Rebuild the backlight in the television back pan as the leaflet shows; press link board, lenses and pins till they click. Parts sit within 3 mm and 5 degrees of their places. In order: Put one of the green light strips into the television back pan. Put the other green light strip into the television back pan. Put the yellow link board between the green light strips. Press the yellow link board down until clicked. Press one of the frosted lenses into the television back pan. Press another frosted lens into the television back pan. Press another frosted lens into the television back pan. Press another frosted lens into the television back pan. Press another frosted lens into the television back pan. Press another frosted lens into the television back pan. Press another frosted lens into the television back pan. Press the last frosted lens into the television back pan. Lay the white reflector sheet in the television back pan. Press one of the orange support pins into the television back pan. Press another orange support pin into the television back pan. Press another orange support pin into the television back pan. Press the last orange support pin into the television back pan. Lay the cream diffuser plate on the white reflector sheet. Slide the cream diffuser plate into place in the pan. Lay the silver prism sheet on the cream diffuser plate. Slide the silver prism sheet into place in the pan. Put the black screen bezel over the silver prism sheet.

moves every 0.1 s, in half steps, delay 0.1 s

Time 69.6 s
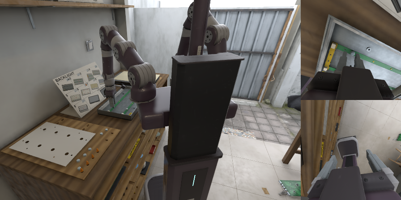C530 R545622500500600500598500519094e559499476 L427645494500600501506499600026e444524473

L488462405500506500500
L487482395497508499500
L485494389497508499500
L483498390498506501500
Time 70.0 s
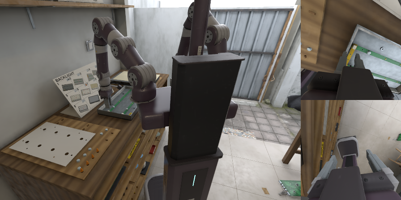C530 R546621500500600500598500519094e559499476 L424638474500600502511499599026e440514461

L484500387498506501500
L486500386498508501500
L487498388500508500500
L487498388500506500500
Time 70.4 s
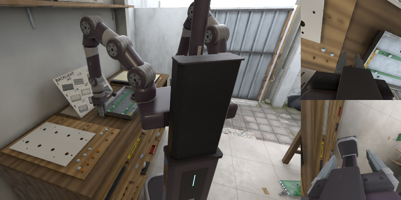C530 R545621500500600500598500519094e559499476 L420638451499600501516499599026e433512447

L487500388499506498500
Re498500501 L485500389502506499500e488504403
L482498392502508499500
L480494393502508499500
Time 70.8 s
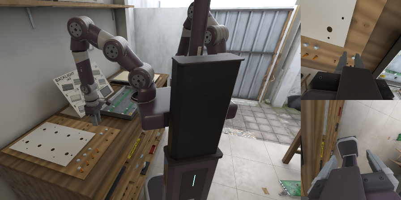C530 R545622500500600500598500519094e559499476 L417639428499600500521500598026e427512429

L477492391502506499500
L477494391502506499500
L477494390502508499500
L478498389500508500500
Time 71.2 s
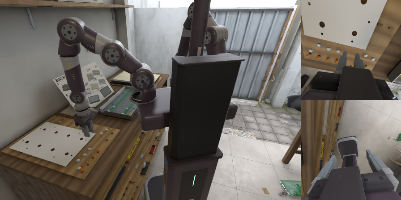C530 R545621500500600500598500519094e559499476 L413639406500600501526499597026e426513410

L484504393498506501500
L486508399498506501500
L488518415
L491530431498504501500
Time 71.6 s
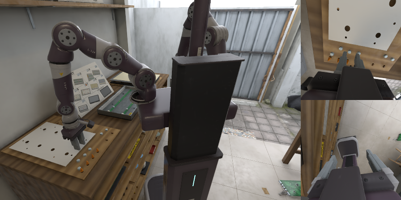C530 R545621500500600500598500519094e559499476 L410640384500600501530499595026e428515393

L494536458
L498534482
L501522496
L502508499
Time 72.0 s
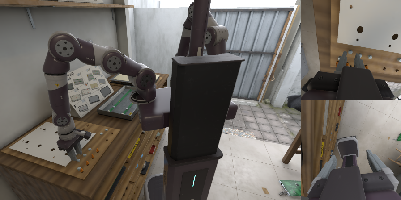C530 R545621500500600501598500519094e559499476 L408646377500600501532499595026e427522386

hold
hold
hold
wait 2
L501498502
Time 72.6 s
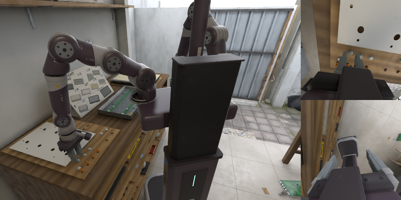C530 R545621500500600501598500519094e559499476 L408647377500600500531500595026e426523385

hold
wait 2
L502512499
L502524499
L502528499
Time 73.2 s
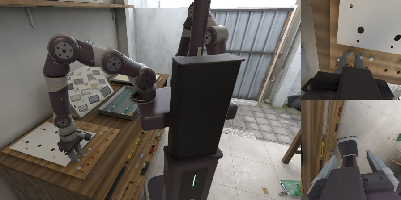C530 R546621500500600501598500519094e559499476 L408649377500600500531500595026e426524385

L502520499
L503512501
hold
L502498499
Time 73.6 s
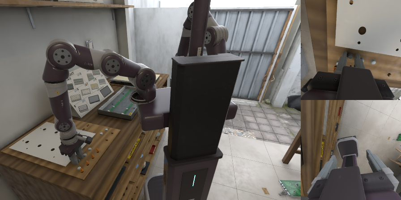C530 R545621500500600501598500519094e559499476 L408653377500600500532500595026e424528384

hold
L502498499498502501474
hold
L501498502500500500500
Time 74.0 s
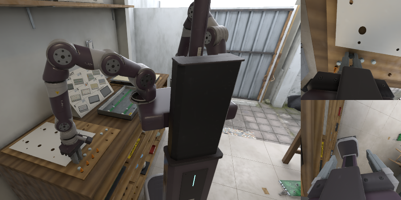C530 R545621500500600501598500519094e559499476 L408653377500600500532500595014e424528384

hold
L503484503
L505458507
L512438523
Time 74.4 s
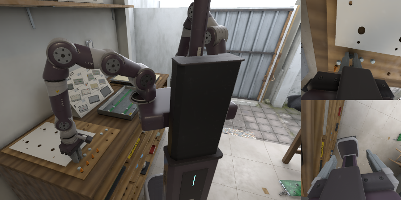C530 R545621500500600501598500519094e559499476 L408651377500600500532500595014e424527385

L523432549
L532444576
L539464594
L542484602
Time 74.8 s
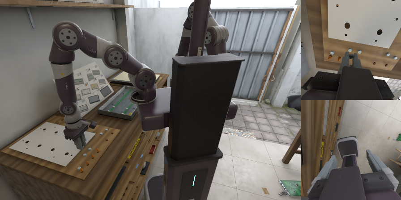C530 R546621500500600501598500519094e559499476 L413639389499600499532501595014e429515393

L544492603
L544494603
L544494603
L544492603
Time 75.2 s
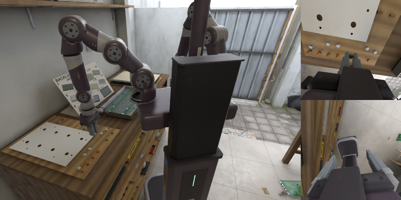C530 R545621500500600501598500519094e559499476 L421638408500600500532501595014e428511409

L544494603
L544496601
L543496599
L543494599
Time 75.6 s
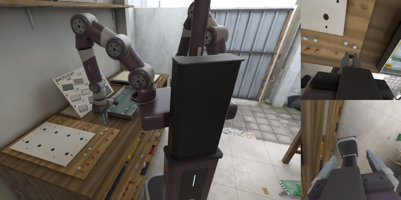C530 R545621500500600501598500519094e559499476 L430637432500600499532501595014e430510430

L544496601502500499500
L544496601
L543496599
L541496600
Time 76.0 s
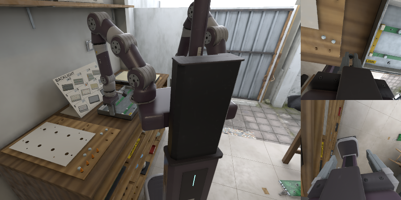C530 R545621500500600501598500519094e559499476 L439636454500600499532501595014e440509450

L541496600
L541496600
L541496600
L542494604501500502500
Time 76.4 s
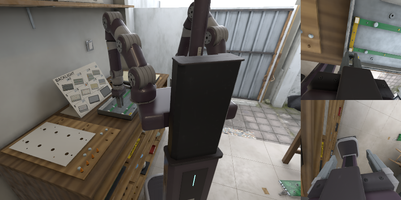C530 R546621500500600500598500519094e559499476 L447635475500600500532500595014e452509464

L542492608
L542498602
L540504596
L535516583
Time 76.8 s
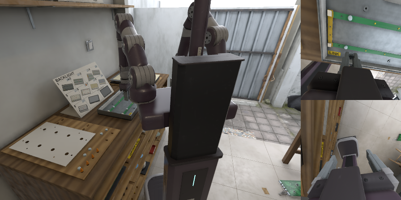C530 R546621500500600500598500519094e559499476 L455635494499600499532501595014e464511473

L527528567
L519536544
L509538520
L504530505
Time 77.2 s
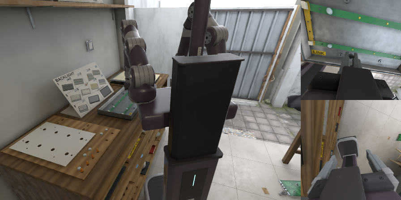C530 R546622500500600500598500519094e559499476 L461641508499600500532501595014e469518481

L502516499
hold
hold
hold
hold
